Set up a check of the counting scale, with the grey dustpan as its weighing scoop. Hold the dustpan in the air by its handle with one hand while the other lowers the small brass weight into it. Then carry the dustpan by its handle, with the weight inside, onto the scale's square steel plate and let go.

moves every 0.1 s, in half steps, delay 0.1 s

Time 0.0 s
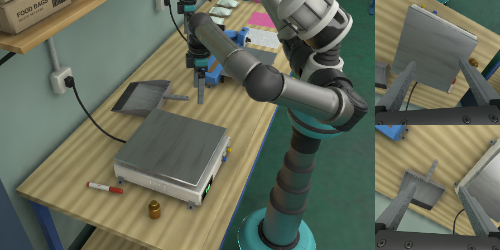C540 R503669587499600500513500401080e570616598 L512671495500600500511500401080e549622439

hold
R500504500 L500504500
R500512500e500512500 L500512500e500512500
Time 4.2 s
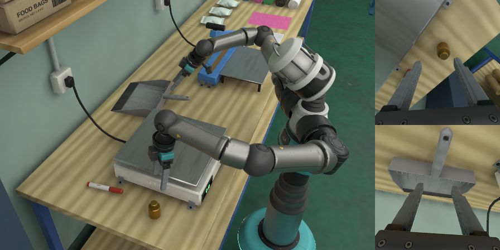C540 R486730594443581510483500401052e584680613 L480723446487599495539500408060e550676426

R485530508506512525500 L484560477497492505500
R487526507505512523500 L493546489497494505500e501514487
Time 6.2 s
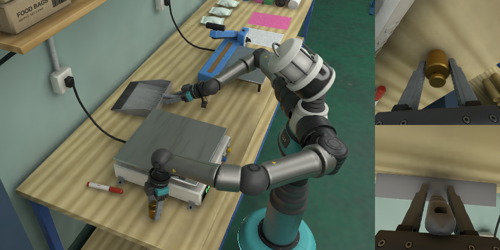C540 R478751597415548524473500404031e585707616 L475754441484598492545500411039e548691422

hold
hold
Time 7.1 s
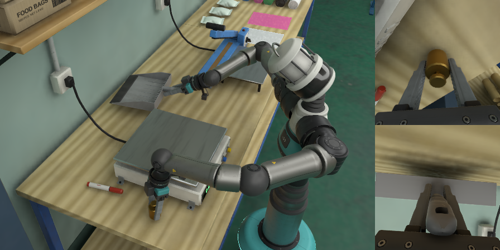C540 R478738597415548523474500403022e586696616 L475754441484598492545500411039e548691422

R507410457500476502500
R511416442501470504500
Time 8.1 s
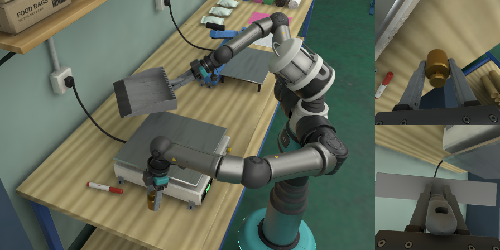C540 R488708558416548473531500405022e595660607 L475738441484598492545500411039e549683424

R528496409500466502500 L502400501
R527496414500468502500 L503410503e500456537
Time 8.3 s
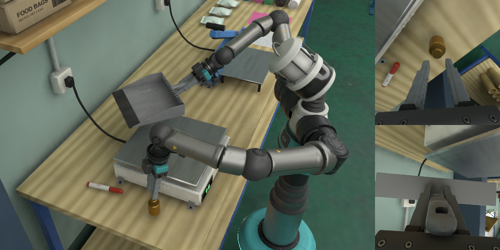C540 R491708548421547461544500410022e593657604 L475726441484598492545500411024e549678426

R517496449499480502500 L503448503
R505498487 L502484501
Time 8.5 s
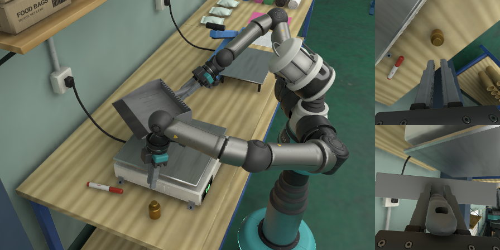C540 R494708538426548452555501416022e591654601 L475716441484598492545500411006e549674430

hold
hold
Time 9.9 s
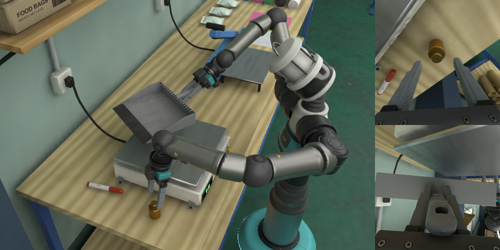C540 R495708536427547450557500418022e591654602 L477736441484598492546500411059e549682422

L495566497
L495562497
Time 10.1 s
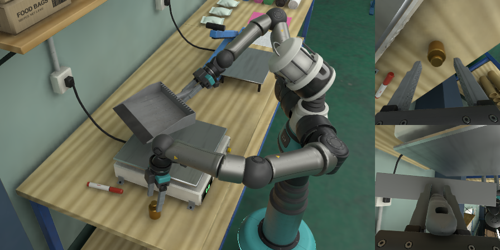C540 R495708536427547450557500418022e590654602 L476742441484598492546500411059e549684422

L498552499
L498536499
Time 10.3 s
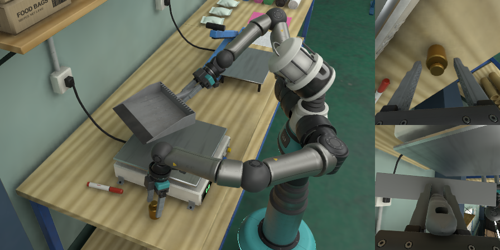C540 R495708536427547450557500418022e590654602 L476749441485598492546500411059e548688422

L498518499
hold
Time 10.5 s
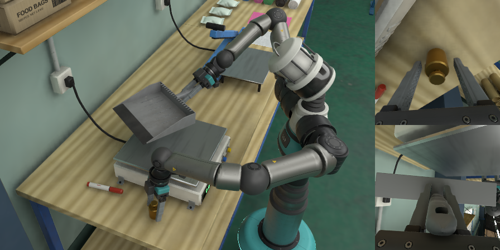C540 R495708536427547450557500418022e590654602 L475753441485598492546500411059e548690422

hold
L500498500500502500460
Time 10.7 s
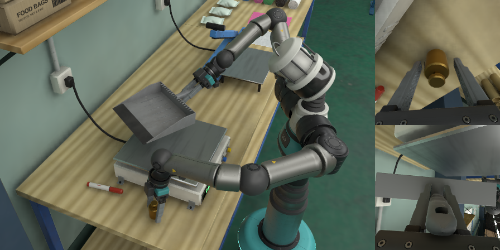C540 R495708536427547450557500418022e590654602 L475754440485598492546500411059e548690422

L500498500500502500460
L500500500500500500460
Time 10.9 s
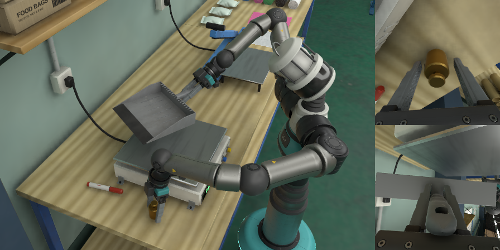C540 R495708536427547450557500418022e590654602 L475754441485598492545500411059e548690422

L502500500500498500460
L502500500500500500460
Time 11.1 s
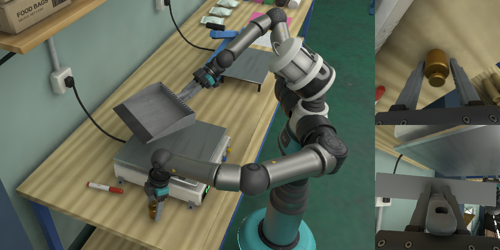C540 R495708536427547450557500418022e590654602 L475754441484598492545500411041e548690422

hold
L500500500500500500500
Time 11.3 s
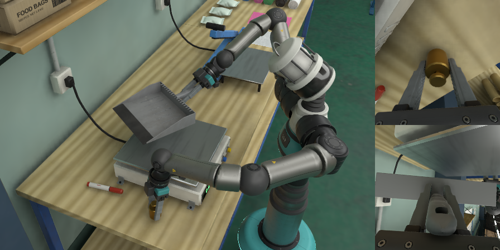C540 R495708536427547450557500418022e590654602 L475754441484598492545500411039e548690422

hold
hold
R506498482499496502500 L500474500
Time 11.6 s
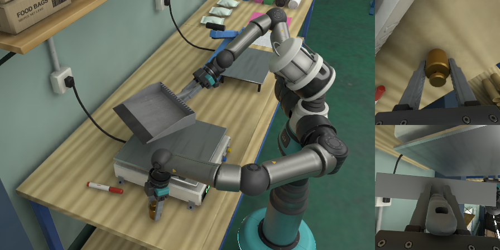C540 R495708536427547450557500418022e590654602 L475754441484598492545500411039e548690422

R511498460498490500500 L500446500
R520496438498482500500 L498416500
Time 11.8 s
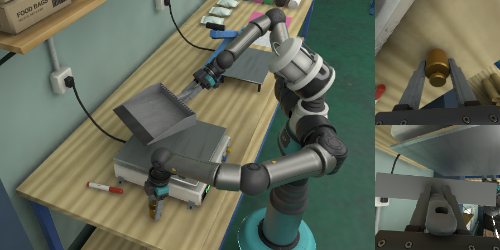C540 R496708534428547449558500419022e590655602 L475751440485598492545500411039e548690422

R526494424499474502500 L500400500e503452514
R528494418499468502500 L500392500e505448519
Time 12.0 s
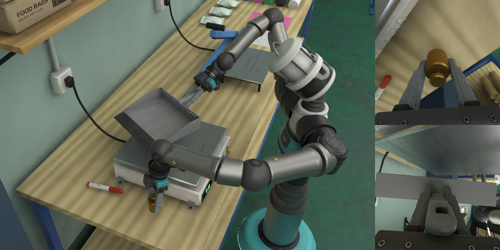C540 R498708526433547443565500424022e587654601 L475741440484598492545500411039e548686422

R528494418499466502500 L501392504e502452526
R530494417499468502500 L503396503e501456533
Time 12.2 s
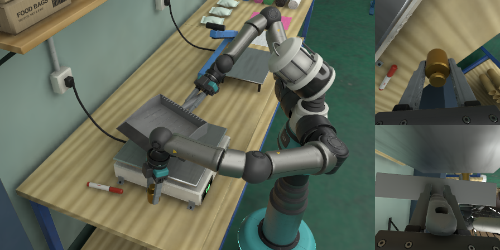C540 R501708517441547435574500433022e584651598 L475730441484598492545500411039e549681424

R530494419499468502500 L503396505e501456539
R529494423498470500500 L509398510e500456543
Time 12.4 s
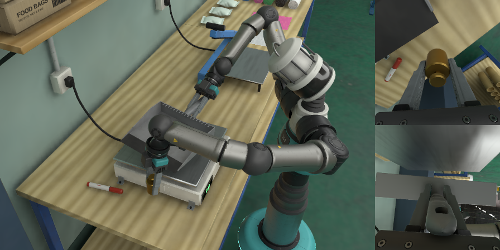C540 R505707508449547428582500442022e580649593 L475719441484598492545500411039e549676428

R524494429498472500500e464484461 L512398516e503456549
R522496444499478502500e470498476 L521404528e507456546
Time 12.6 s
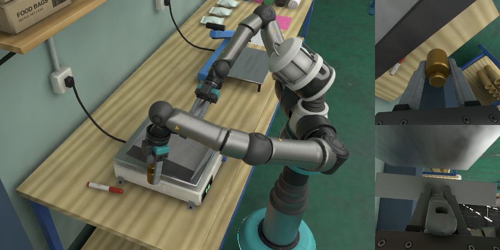C540 R508707499458547423588500452022e576646588 L476708442485598492545500411039e549671432

R515496460499486502500e476508493 L532412540e512458536
R510496479498492500500e486510501 L543428554e520462514
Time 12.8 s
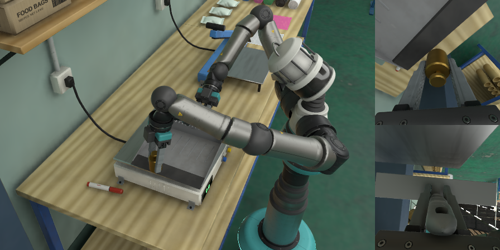C540 R510707493464547420591501459022e572645584 L479698445484598492545500411039e549666437

Re495508505 L550448564e523468495
L558474573e524474478
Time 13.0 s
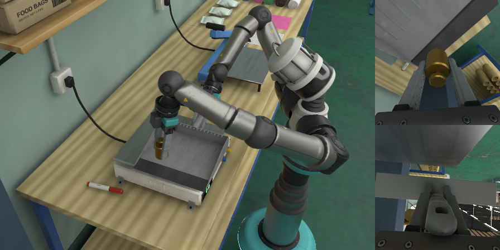C540 R511707491466547419592500461022e571645584 L484691452484598492545500411039e551662439

L563494578e521482475
Re499506506 L560516574e515492476
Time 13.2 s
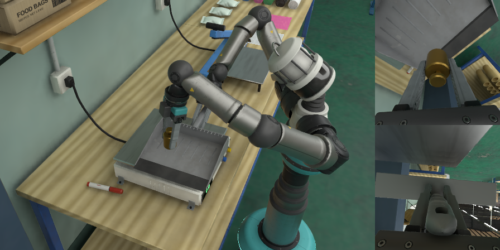C540 R511707491466547419592500461022e571645584 L490689460484598491545500411039e554659437

L555534569e508500482
Re499506506 L538550551e501510479
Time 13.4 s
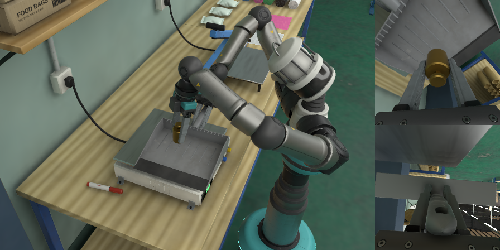C540 R511707491466547419592500461022e571645584 L497692468484598491545500411039e555658434

L523560530e495520479
L511556512e494520481
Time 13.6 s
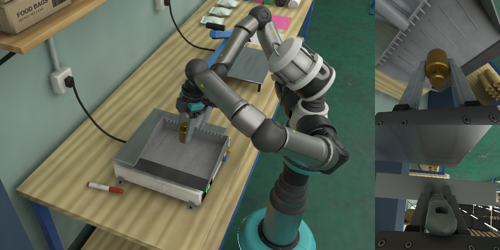C540 R511707492466547419592500461022e571645584 L501698473484598492545500411039e556659432

L503540503e497516486
L500518502e499508494
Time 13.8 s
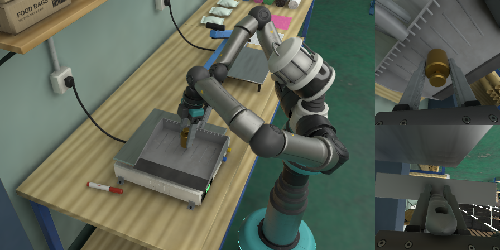C540 R510707491466547419592500461022e571645584 L501704474484598492545500411039e555661430

L502504500e500502498
Le500500500
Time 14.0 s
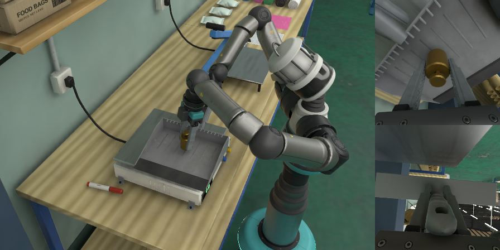C540 R511707492466547419592500461022e571645584 L501705474484598492545500411039e555662429

Re499506504
Re499506506
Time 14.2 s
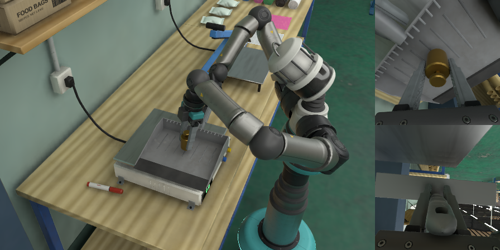C540 R511707491466547419592500461022e571645584 L501705474484598492545500411039e555663429

hold
hold
L500502502
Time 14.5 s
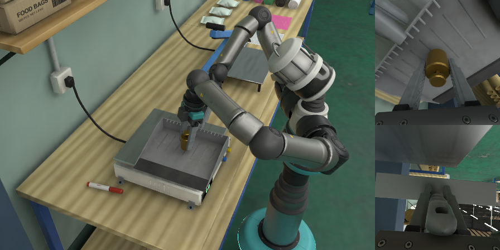C540 R511707492466547419592500461022e571645584 L501705474484598492545500411039e555663429

L501510504
L501512504
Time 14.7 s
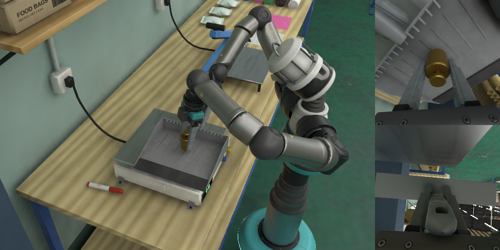C540 R511707492466547419592500461022e571645584 L501706474484598492545500411039e555663429

L500512502500500500516
L502508500
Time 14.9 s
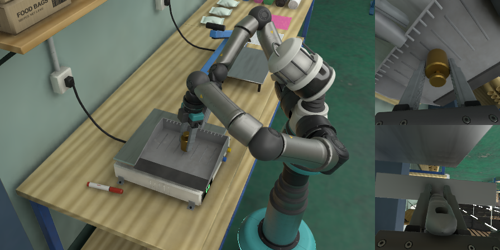C540 R511707492466547419592500461022e571645584 L501707474484598492545500411039e554663429

hold
hold
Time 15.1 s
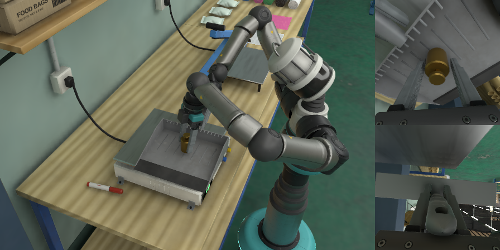C540 R511708492466549420592500461022e571644583 L501708474484598492545500411052e554664429

L500496502
L502470501
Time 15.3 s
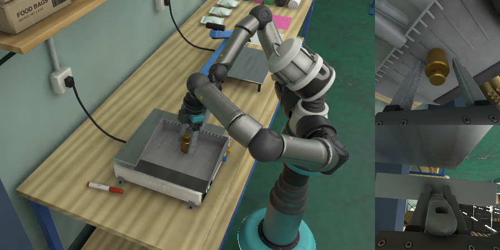C540 R511707491466549420592500461022e571644582 L501708474484598492545500411055e554664429

L506440501
L516418498e518462516
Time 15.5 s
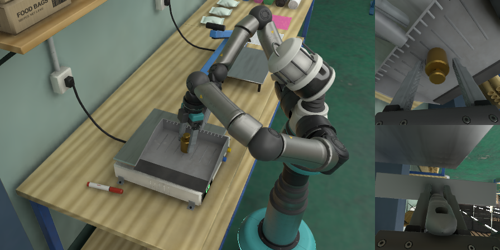C540 R510707491466549420592500461022e571644582 L501706474484598492545500411055e554663429

R499494504 L529408493e532448513
R496496517e501516522 L552420478e548448487
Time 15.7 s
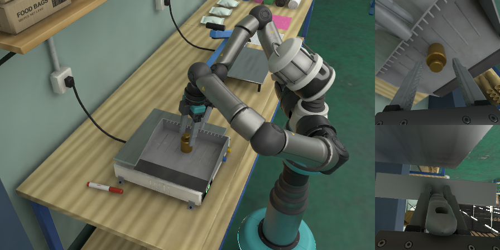C540 R511707491466549420592500461022e571644583 L503697474484598492545500411055e556659431

R489498533e507520529 L573442462e565454460
R482500554e511524539 L580466457e565470446
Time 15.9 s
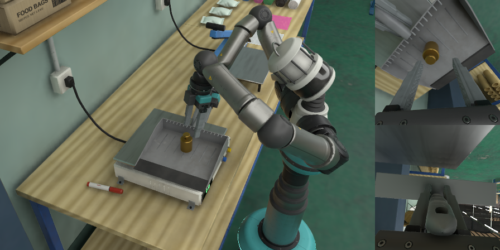C540 R510707493466549419592500461022e571644583 L508688472484598492545500411055e561653430

R476504571494502501500e514526542 L577482460e555486444
R470508581e513526540 L562490467e547492456
